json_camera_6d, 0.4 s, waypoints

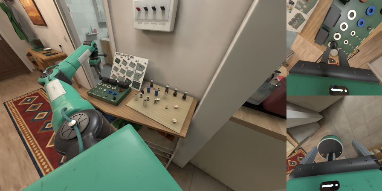R 508 194 259, 0 77 64, 62 51 -60, 110. L -383 -198 828, 1 77 64, -4 64 -77, 27. Base. Head 52 40. Camera 566, 0 -76 -64
{"right": {"position": [0.508, 0.194, 0.259], "rotation": [0.787, -0.397, 0.472, 0.617, 0.505, -0.603], "gripper": 0.110}, "left": {"position": [-0.383, -0.198, 0.828], "rotation": [0.999, 0.016, -0.042, -0.043, 0.641, -0.766], "gripper": 0.027}, "base": [0.000, 0.000, 0.000], "head": [0.906, 0.697]}

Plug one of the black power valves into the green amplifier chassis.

{"right": {"position": [0.508, 0.194, 0.259], "rotation": [0.787, -0.396, 0.473, 0.617, 0.506, -0.603], "gripper": 0.110}, "left": {"position": [-0.412, -0.191, 0.849], "rotation": [0.999, 0.023, -0.037, -0.043, 0.645, -0.763], "gripper": 0.000}, "base": [0.000, 0.000, 0.000], "head": [0.906, 0.697]}
